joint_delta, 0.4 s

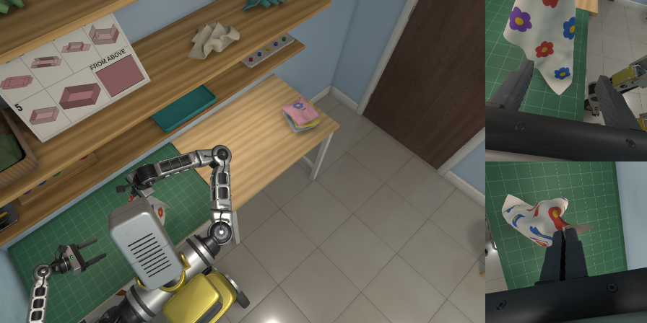R joints 106 44 -75 116 -83 82 -18, 420 -80 1164, 37 35 -86, 92 -1 39, 2. L joints 56 70 -59 108 -44 64 -72, 394 169 1027, -4 -88 -48, -100 4 0, 71. Torso joints 425. Base. Camera -280 -73 2303, 38 -32 -86, -68 -73 -3

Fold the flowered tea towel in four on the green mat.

R551535558491550544450498 L497477508503518478506503 B500500500
